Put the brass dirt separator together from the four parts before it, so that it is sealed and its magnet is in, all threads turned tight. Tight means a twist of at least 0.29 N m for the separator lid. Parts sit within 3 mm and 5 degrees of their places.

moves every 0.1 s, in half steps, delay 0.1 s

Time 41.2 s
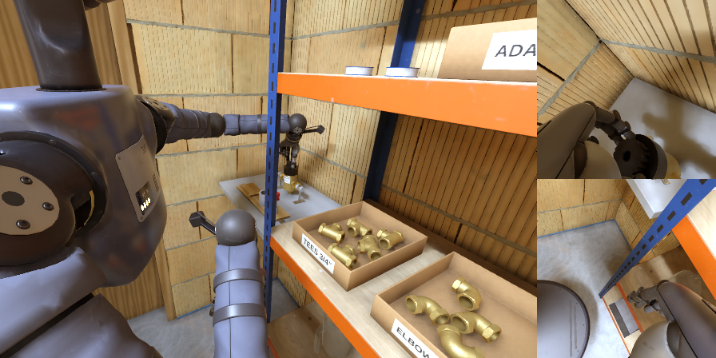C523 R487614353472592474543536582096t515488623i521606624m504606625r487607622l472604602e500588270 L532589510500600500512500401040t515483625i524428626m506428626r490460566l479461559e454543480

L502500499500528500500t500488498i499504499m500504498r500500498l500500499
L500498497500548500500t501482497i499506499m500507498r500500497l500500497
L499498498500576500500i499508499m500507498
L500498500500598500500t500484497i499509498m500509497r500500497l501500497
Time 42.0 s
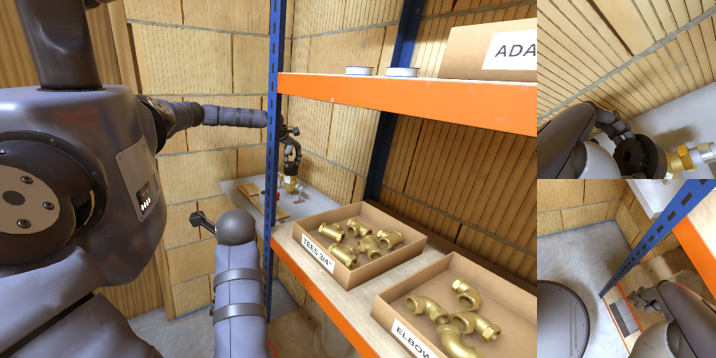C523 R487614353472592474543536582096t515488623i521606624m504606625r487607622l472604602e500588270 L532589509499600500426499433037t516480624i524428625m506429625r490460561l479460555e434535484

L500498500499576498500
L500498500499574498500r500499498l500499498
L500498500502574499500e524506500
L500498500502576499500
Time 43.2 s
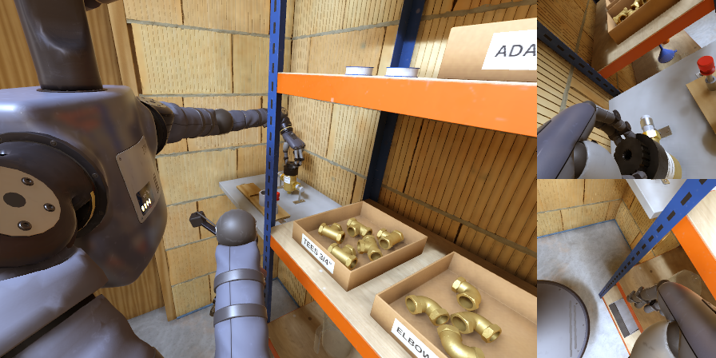C523 R487614353472592474543536583096t515488623i521606624m504606625r487607622l472604602e500588270 L532589509500600500435500576036t517480624i524428626m506429625r490458556l478458551e461540478

Lt497485497i499509498m500508498r500499500
L500498500501494502500t499493499i499504499m500504499
L500498503501474502500t501500500i500499500m500499500r500501500
L500500503501452502500t501501500i500498500m500498500r500501500
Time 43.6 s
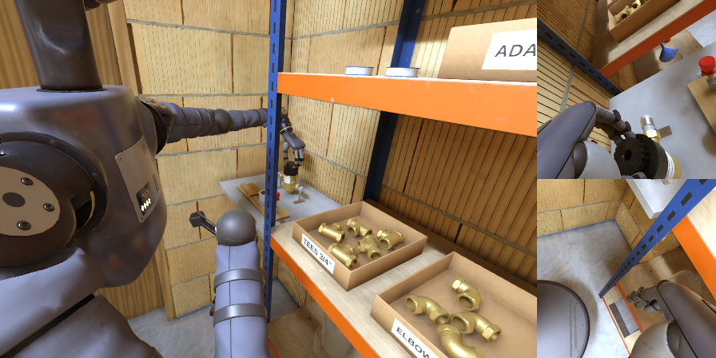C523 R487614353472592474543536583096t515488623i521606624m504606625r487607622l472604602e500588270 L532589509500600500431500573037t516481624i524428626m506429626r490457556l478458551e460540478

L498500501500426500500t501502500i500497500m500497500
L497498500500408500500t501504500i500496500m500496500
L497498497500410500500t500505500i499494500m500494500r500501502l500501501
L499500496499418498500t499503500i499496500m500496500r500501506l501502505
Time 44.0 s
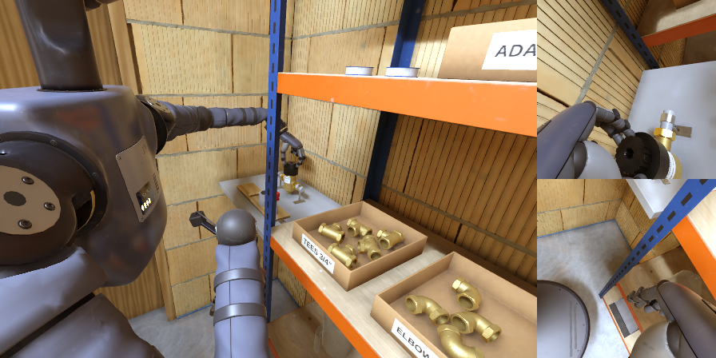C523 R487614353472592474543536582096t515488623i521606624m504606625r487607622l472604602e500588270 L532589510499600501403499523045t517484624i524423626m506424626r490458556l478458551e441538483

L502502496499424498500i500499500r500501506l500501504
L500502497500426500500t499499500r500501503l500501503
L499500498500428500500r500500502l500500502
L500500500500426500500r500500503
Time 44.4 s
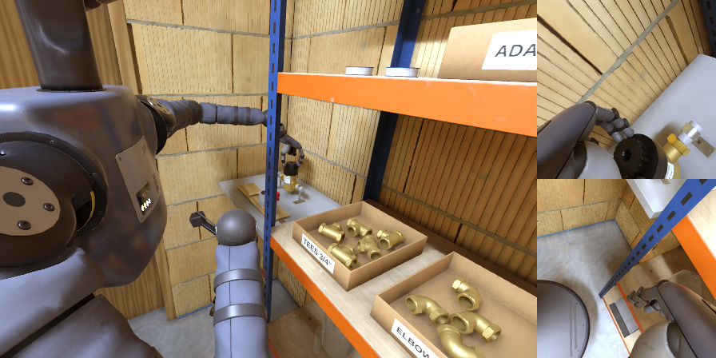C523 R487614353472592474543536582096t515488623i521606624m504606625r487607622l472604602e500588270 L532589509499600500406499467049t516485624i524421626m506421626r490460562l478460556e432533484

L500500500500418500500l500500502
L503500500500408500500e537518497
L503500500500400500500r500500502l500500502
L501498502500394500500
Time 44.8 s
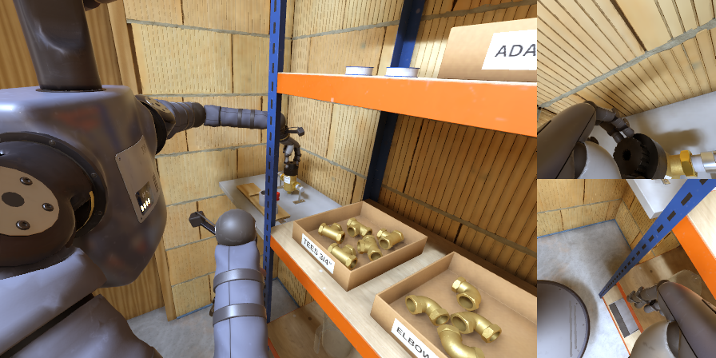C523 R487614353472592474543536582096t515488623i521606624m504606625r487607622l472604602e500588270 L532589509500600500445500416049t516485624i524421626m506421626r490460565l478460558e436535484

L500500500501402502500l501501502
L502500499500418503500e575522480
L500500497500446503500
hold
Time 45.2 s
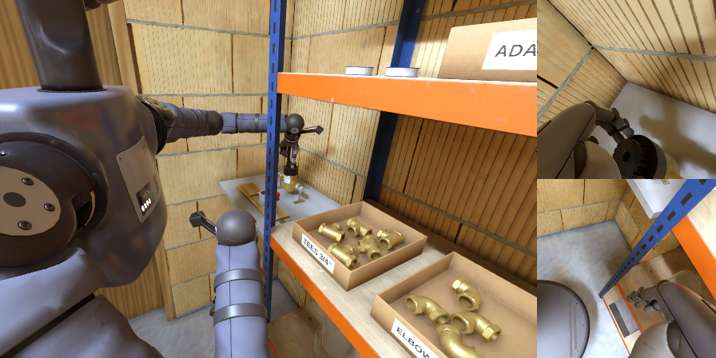C523 R487614353472592474543536582096t515488623i521606624m504606625r487607622l472604602e500588270 L532589510500600500509500400049t516485624i524421626m506421626r490460566l479461560e452542481

L497502500500496500500
hold
Lt499499500i499502500m500501500
Lt499495500i499506500m500506500
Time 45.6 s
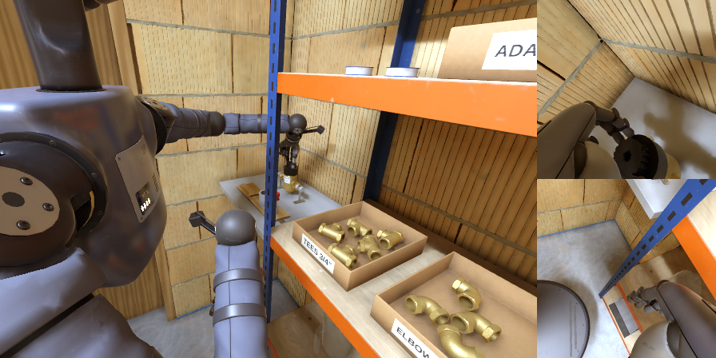C523 R486614353472592474543536582096t515488623i521606624m504606625r487607622l472604602e500588270 L532589510500600500514500401049t516485624i524421626m506421626r490460566l479461560e454542480

hold
Lt500495500i500506500m500506500
L500498500500502500500t500501500i500506500m500506500
L500498500500504500500t500499499i500502499m500501499
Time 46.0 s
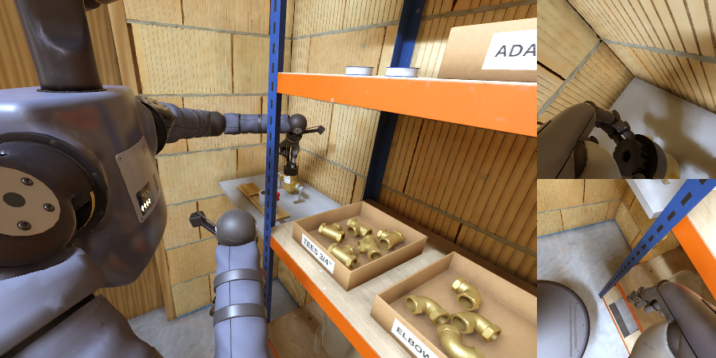C523 R487614353472592474543536582096t515488623i521606624m504606625r487607622l472604602e500588270 L532589509500600500513500401040t515481625i523427626m506427626r490460566l479461560e454542480

L500500500500508500500t501492499i500504499m500503499r500500499l500499499
L500500497500520500500t501484497i499506498m500505497r500500497l500500497
L499498498500540500500t501481496i499508498m500508497l501500497
L500498500500566500500r500500497l501500497
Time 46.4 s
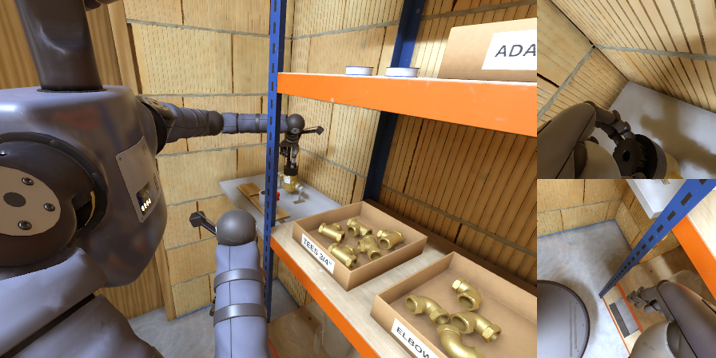C523 R487614353472592474543536582096t515488623i521606624m504606625r487607622l472604602e500588270 L532589509500600500501500400037t516480624i523428625m506427625r490460564l479461558e452542481

L498498501500590500500i499509499m500509498r500500497l501499497
L498498501499600498500
L500498500499598498500r500500497l500500498
L500498500500592500500t499483497i499509498r499500497l500500498
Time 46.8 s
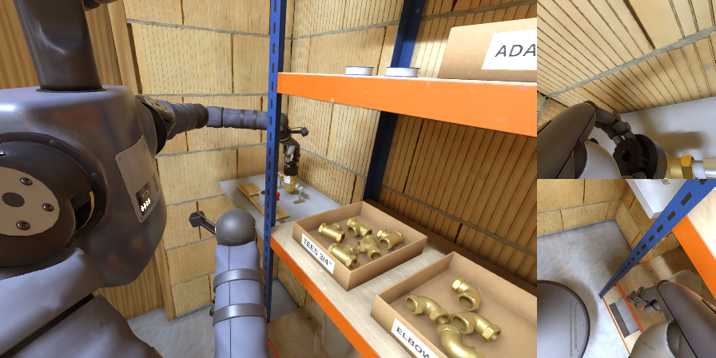C523 R487614353472592474543536582096t515488623i521606624m504606625r487607622l472604602e500588270 L532589509499600500446499416036t516480624i524429626m506428625r491460561l479460555e438536484

L500498500500582500500
L498498501499576498500r500499497l500499498
L498498501499574498500
L498498501499572498500
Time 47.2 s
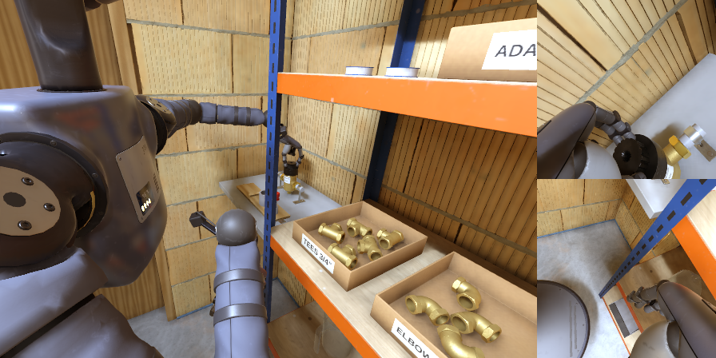C523 R487614353472592474543536582096t515488623i521606624m504606625r487607622l472604602e500588270 L532589509499600500406499465036t516480624i524429626m506428625r490460558l479460553e432533484

L500498503499572498500t499483496r499499499l500499499
L500498503500576500500
L500498503500586500500e573526490
L500498503500590500500t497483496r500498499
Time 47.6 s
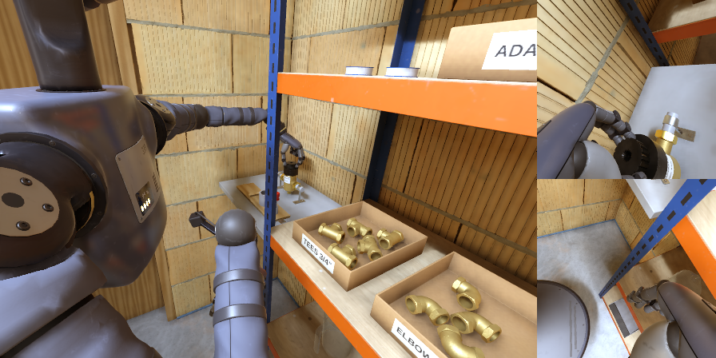C523 R487614353472592474543536582096t515488623i521606624m504606625r487607622l472604602e500588270 L532589509499600500402499521036t517480624i524429626m506428625r490458557l478459551e438537484

L500498503500582500500
L501498502498566501500
L501498502498538501500
hold
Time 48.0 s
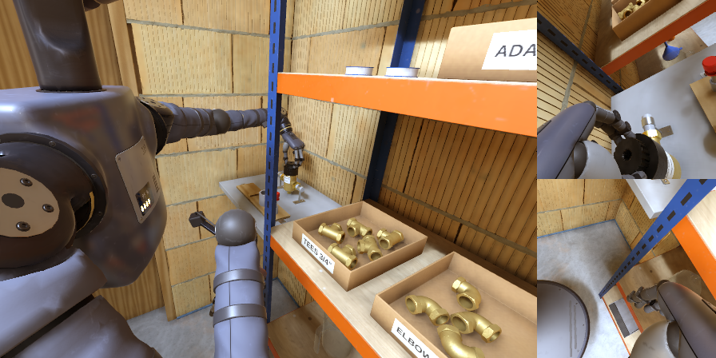C523 R487614353472592474543536583096t515488623i521606624m504606625r487607622l472604602e500588271 L532589509500600500433500574036t517479624i524428626m506428626r490457556l478458551e459540479

hold
Lt496485496
L500498500501498502500t498493499i499504499m500504499
L501498502501492502500t500501500i500499500m500500499
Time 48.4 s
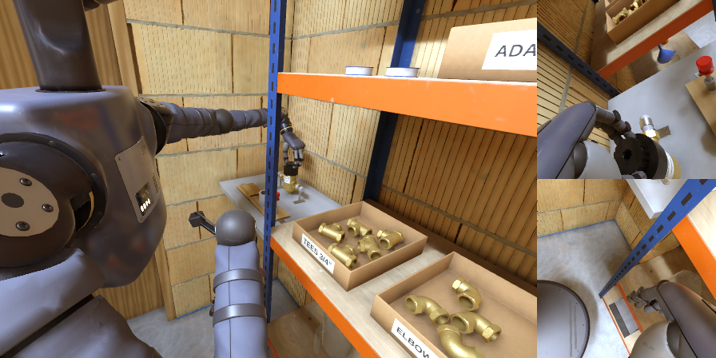C523 R487614353472592474543536583096t515488623i521606624m504606625r487607622l472604602e500588271 L532589509500600500435500576036t517479624i524428626m506428626r490457556l478458551e462540478

L500500503500474500500t500501500i500498500m500498500
L500500503500452500500t500502500i500497500m500497500
L498498501498426501500t500503500i500497500m500496500
L499498498498410501500t500505500i500494500m500495500r500502502l500501501
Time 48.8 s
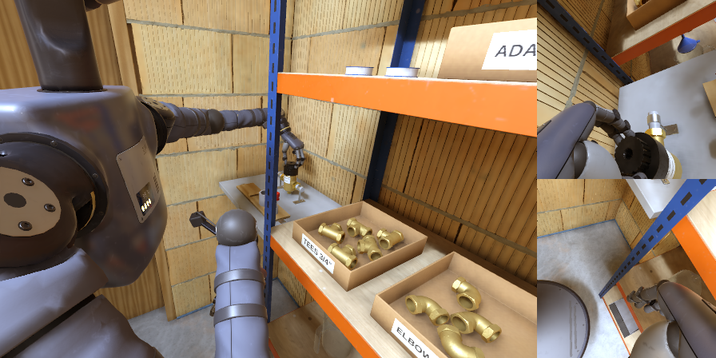C523 R487614353472592474543536582096t515488623i521606624m504606625r487607622l472604602e500588270 L532589510500600501421499562041t517481624i524425626m506426625r490457556l478458551e453541481

L499498496499410498500t499503500i499495500r500501504l500501503
L499500496500418500500i499498500r500503504l500501503
L500500497500424500500t498500500r500501506l501502506
L502500499500426497500t499500500r500500504l500500503
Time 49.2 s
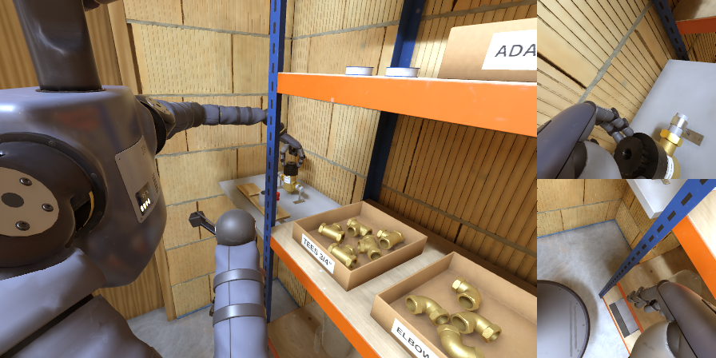C523 R486614353472592474543536582096t515488623i521606624m504606625r487607622l472604602e500588270 L532589510499600500400499494050t516485624i523420626m506421625r490459560l478460554e435535484

L502500499500426500500r500500504l500500503
L500500500498426501500l500500502
L500500500500418500500r500500502l501501503
L503500500502408499500r500500502l501500501e537516497
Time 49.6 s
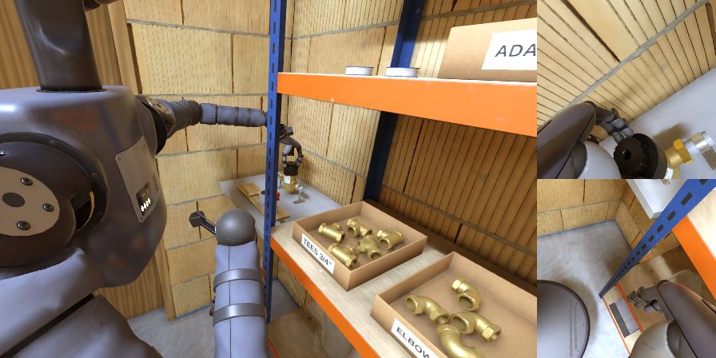C523 R487614353472592474543536582096t515488623i521606624m504606625r487607622l472604602e500588270 L532589509499600499419499441050t515485624i523421626m506421625r490460565l478461558e432534484

L503500500502402499500r500500501l501500501
L501498502500396500500
L500500500500402503500
L502500499500416503500e578522481
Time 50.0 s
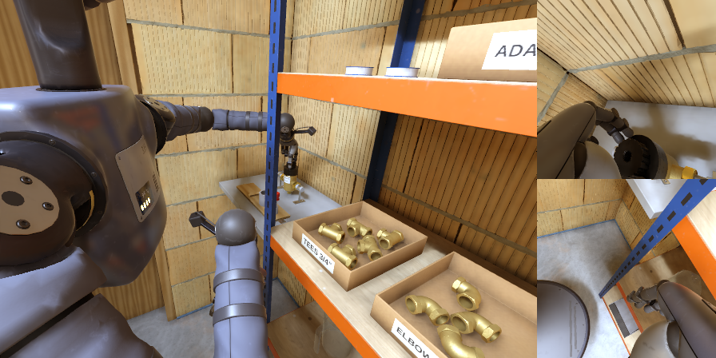C523 R487614353472592474543536582096t515488623i521606624m504606625r487607622l472604602e500588270 L532589510501600500481500402050t515485624i523421626m506421625r490460566l479461560e443539483

L500500497501446502500
L499498498501478502500
L497500500498494501500
hold
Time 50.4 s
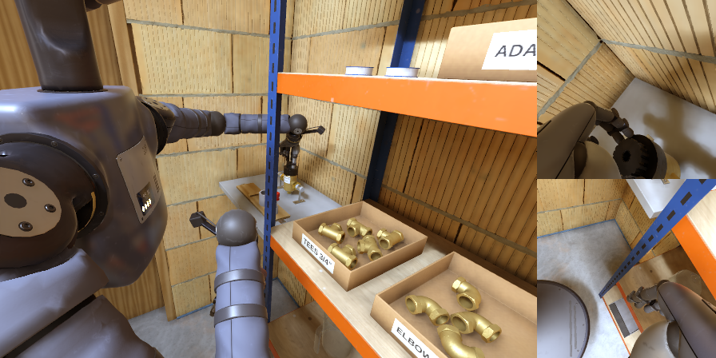C523 R487614353472592474543536582096t515488623i521606624m504606625r487607622l472604602e500588270 L532589509500600500514500401050t515485624i523421626m506421625r490460566l479461560e454542480

Lt500499500i500501500m500501500
Lt500495500i500505500m500505500
L500500500500502500500
Lt500495500i500506500m500505500
